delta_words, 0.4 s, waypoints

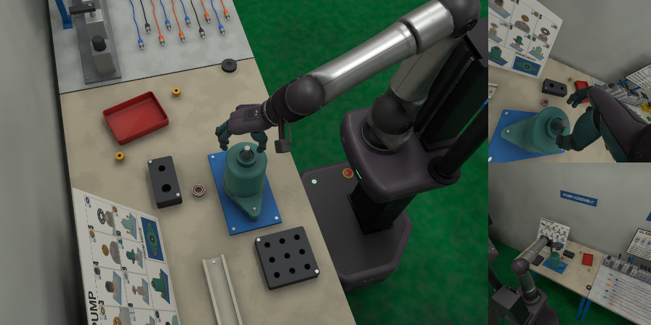R 37 948 573, 0 100 1, -99 0 16, 66, tips 15 6 124, 24 87 125, 6 87 125, -10 40 66, -22 39 60. Base. Camera 2022, 4 87 49, 100 -4 0

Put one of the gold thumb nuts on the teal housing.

R left 26 up 43 away 6 tipnear 1 open 1t500500500i500501500m500500500r500500500l500500500 B500500500
